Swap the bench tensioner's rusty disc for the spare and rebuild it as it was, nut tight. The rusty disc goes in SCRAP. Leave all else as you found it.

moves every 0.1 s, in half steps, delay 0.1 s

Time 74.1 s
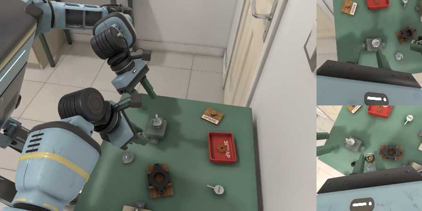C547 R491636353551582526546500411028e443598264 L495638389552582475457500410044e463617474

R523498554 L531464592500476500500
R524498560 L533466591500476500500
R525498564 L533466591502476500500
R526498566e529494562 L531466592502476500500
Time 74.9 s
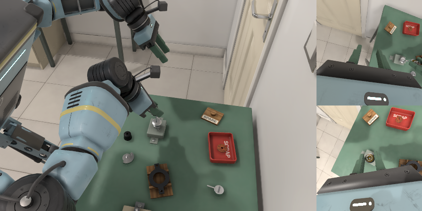C547 R501636378551582526546500411028e455597287 L508623427557582494490500400044e450606497

R502514502 L509490525
hold
hold
hold
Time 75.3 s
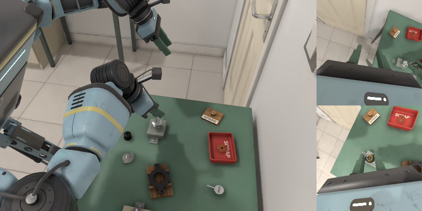C547 R501639378551582526546500411028e456599289 L510621432557582496494500400044e448605499

hold
R500502500
R500506500
R498510500
R500510500
R500510500
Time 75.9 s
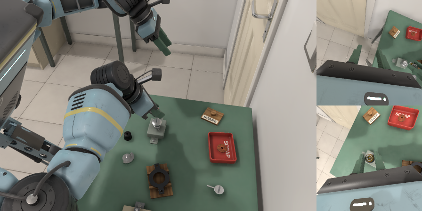C547 R501640378551582526546500411028e456600289 L510621432557582496494500400044e448605499

R500512500
R500512500
R500512500
R500512500
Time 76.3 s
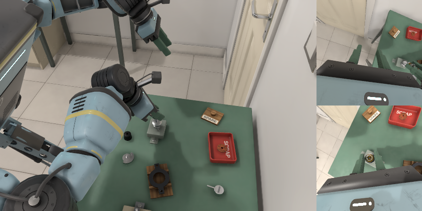C547 R501642378551582526546500411028e455601289 L510621432557582496494500400044e448605499

R500512500
R500512500
R500500500
hold
